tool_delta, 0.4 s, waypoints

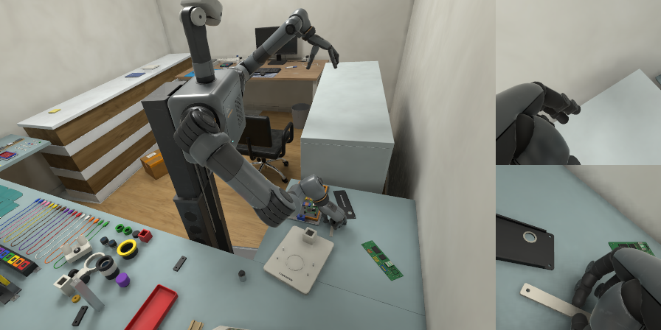R 253 876 728, -7 100 2, 84 7 -54, 0, tips 17 35 108, 25 57 110, 6 46 63, -14 43 56. L 295 352 1209, 0 100 0, -98 0 21, 96, tips 17 13 122, 29 -106 123, 6 -107 125, -18 -107 121. Base. Camera 877, -7 58 81, 99 12 0

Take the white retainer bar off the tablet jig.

R500500500500500500503t500497500i500503500m500500500r500500500 L500500500 B500500500
